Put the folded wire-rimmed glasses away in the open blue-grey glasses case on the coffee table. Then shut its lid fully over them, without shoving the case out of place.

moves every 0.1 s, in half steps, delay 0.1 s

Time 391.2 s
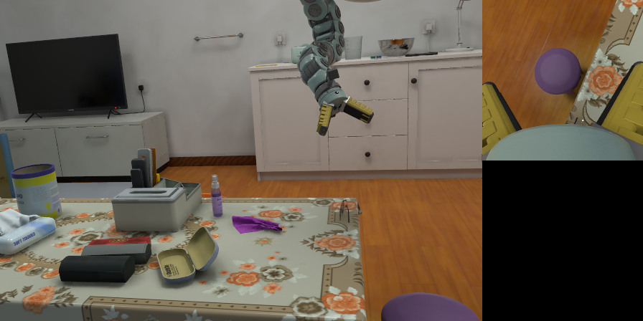C514 R561552529531569434406512469087e562510602

hold
R501500502501496502500
R501500504502488508500
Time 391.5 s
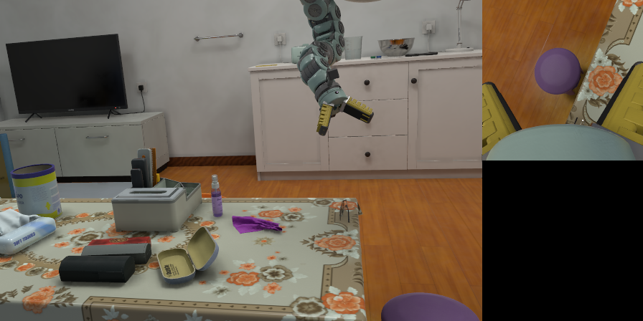C514 R561552529531569434406512469087e562510602

R502498508503480512500
R501496512502472516500
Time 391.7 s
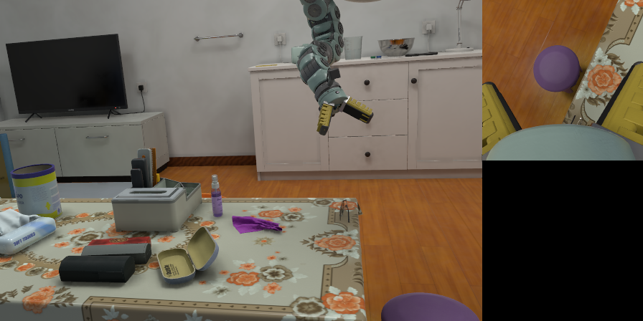C514 R561552530532570436407509464087e561510602

R502498516503468518500
R504498515505466519500
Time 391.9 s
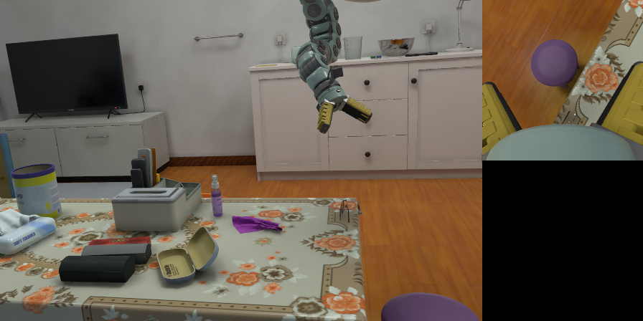C514 R561552531534573440411505455087e559510601

R504496513505466519500
R504496515505464519500
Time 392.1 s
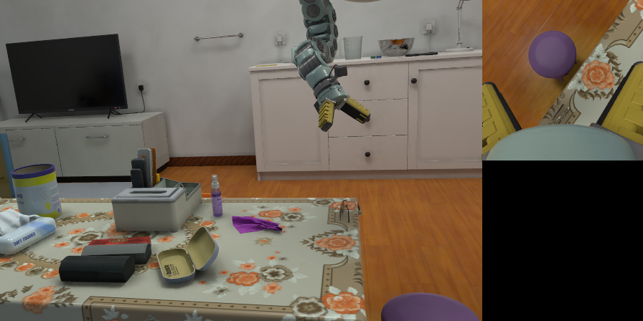C514 R562551533536576445417499445087e557510601

R503498518505464519500e467498494
R503500518505464517500
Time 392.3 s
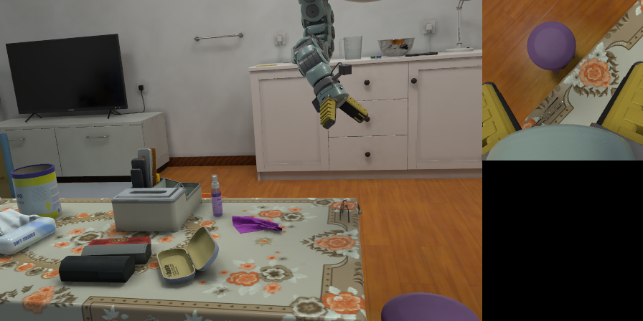C514 R562551534537579451424495435087e554510601

R502498516505464517500
R504498513506462515500
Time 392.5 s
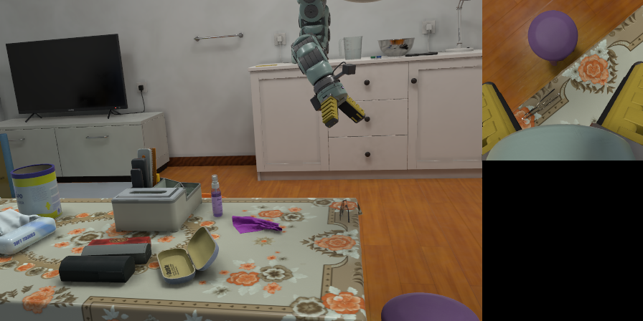C514 R562551536537582457433491426087e551510600

R504498513508462514500
R501496512506462513500
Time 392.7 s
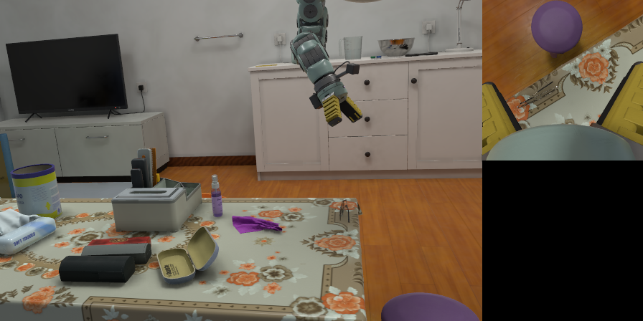C514 R563551538538585464444490418087e548509599

R502496514507462511500
R502498516507462511500
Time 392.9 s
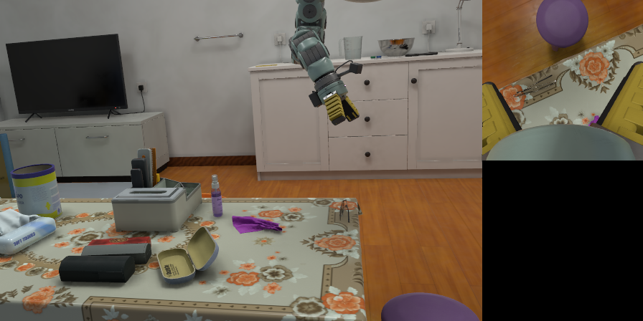C514 R563550539538588470456489411087e546509596

R502498516509462510500e473494476
R502498514507462509500e462490475
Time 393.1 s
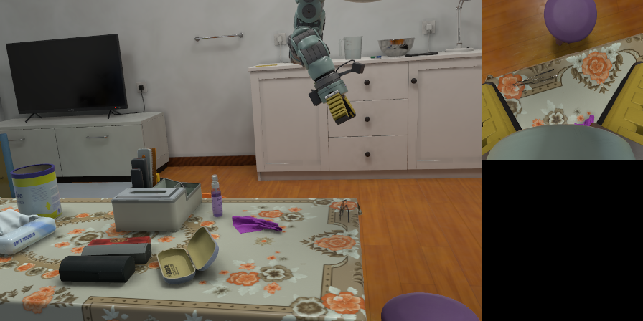C514 R563550541538590478469490406087e544508594

R502496514508462508500e453486472
R502496514508462506500e450482468
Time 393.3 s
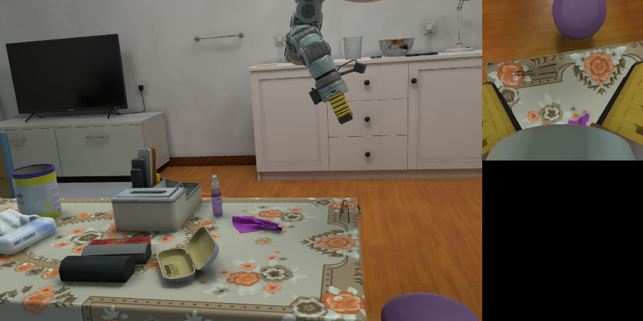C514 R563550542538591485482491402087e541508592

R502498516508460506500e451480466
R500498515507460504500e457476464
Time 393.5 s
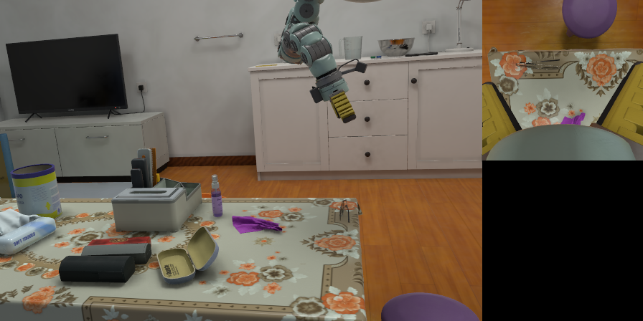C514 R563550544537593493496494400087e536506588

R500498515509462502500e461474463
R500498516509462502500e467474462
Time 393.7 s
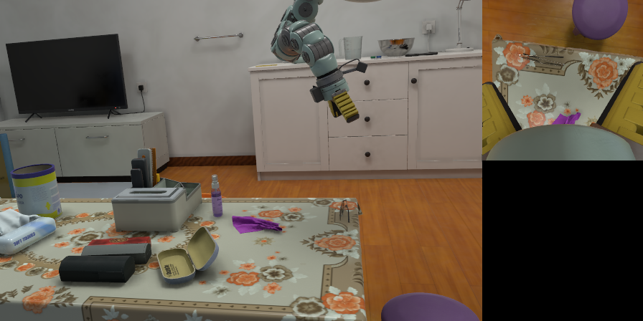C514 R563549545536593500510496401087e531504585

R500498516509460502500e470472460
R500496516508460500500e478472458
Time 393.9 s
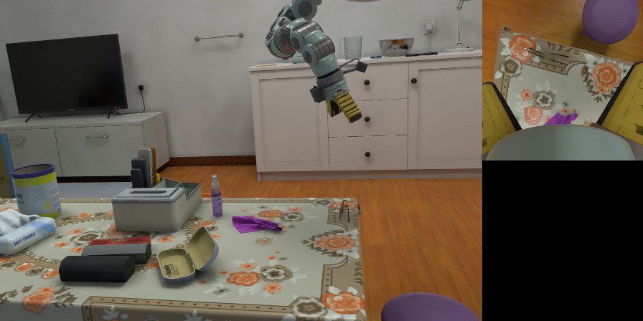C514 R564549547535593508523499403087e528501581

R499496513508462500500e485476463
R500496515508462498460e492480465
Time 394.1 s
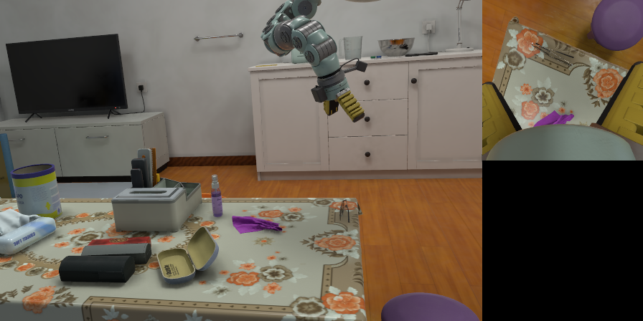C514 R563549548534593515536502407087e526498577

R502496516508460498460e498484469
R500498516509460495460e502488470
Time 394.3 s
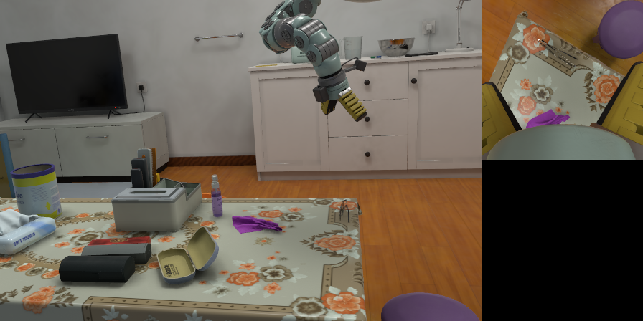C514 R564548550532592522548504412087e525496574

R498498515509460495500e502488470
R500498515509462493500e505492474
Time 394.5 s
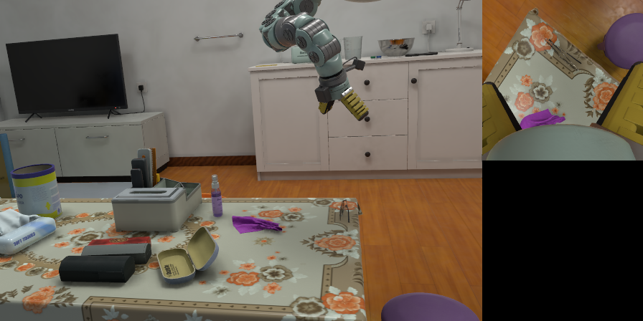C514 R564548552530591529560506420085e525495571

R500496515506462492460
R500496515508462492463
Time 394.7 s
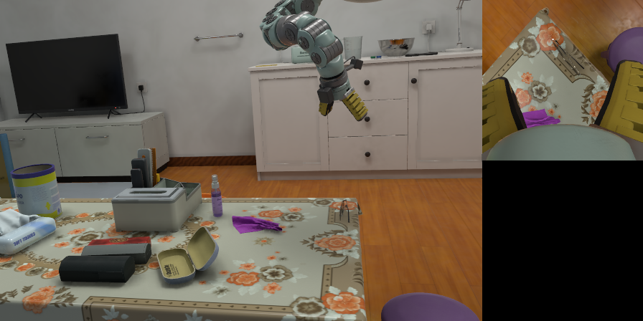C514 R564548553527589535570506429073e525494568

R498496515508462492500e510492476
R500498515508462490500e510492476
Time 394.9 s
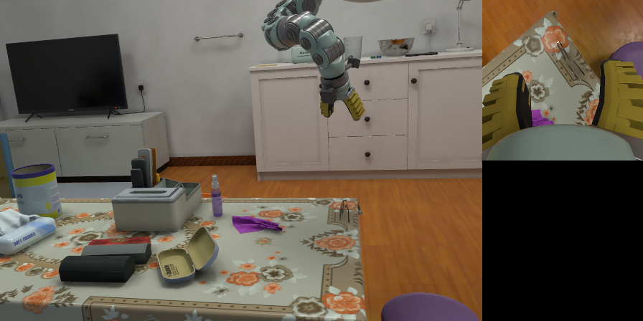C514 R563548555525588541579506439057e526494566

R498498515508462490500
R500498515508464490500
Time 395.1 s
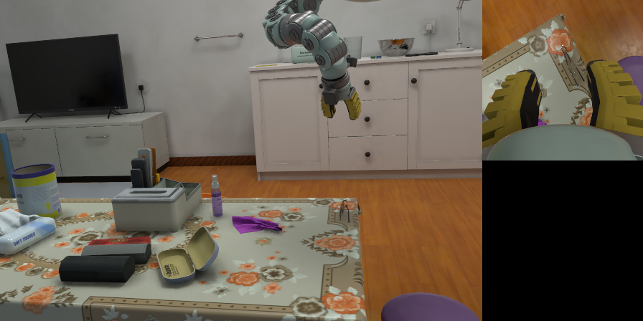C514 R563547556522586547587504451041e527493564

R501498512506468490500
R499498511506474492500e508494485
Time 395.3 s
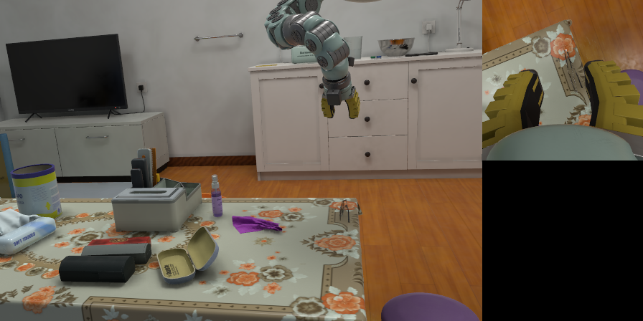C514 R564547557520584551592502462041e529493562

R498498509505482496500e505490488
R499498502502492499500e502492493
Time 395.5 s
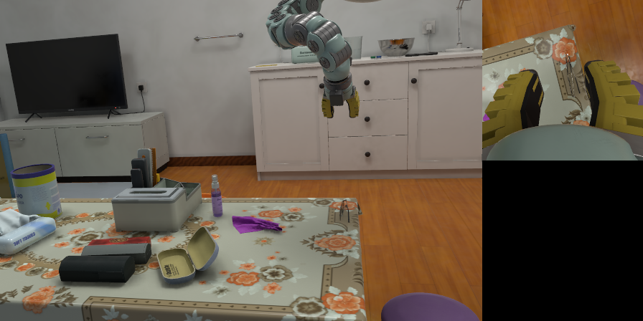C514 R563547559517582554595500470041e530493561

hold
hold
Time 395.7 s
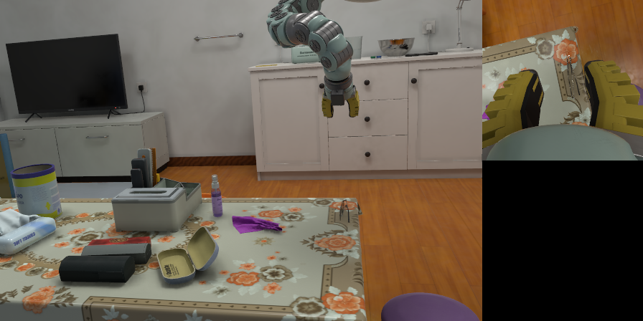C514 R563547559516582555596500472041e530493560

hold
R500504500
R500512500e500510500
